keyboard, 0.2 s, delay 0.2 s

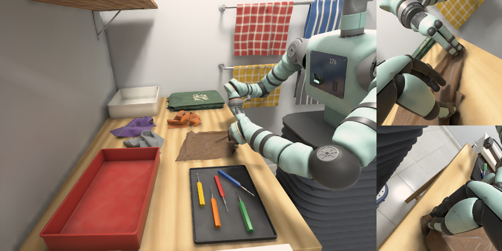R 216 459 884, 0 100 0, 9 0 -100, 0, tips 12 34 105, 18 41 105, 4 40 105. L 165 456 781, -3 94 34, 8 34 -94, 30, tips 13 -18 105, 18 -61 105, 3 -61 105. Base. Camera 1258, -2 43 90, 100 5 0

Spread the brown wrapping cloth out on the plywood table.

L> z4 thumb 1 3 1
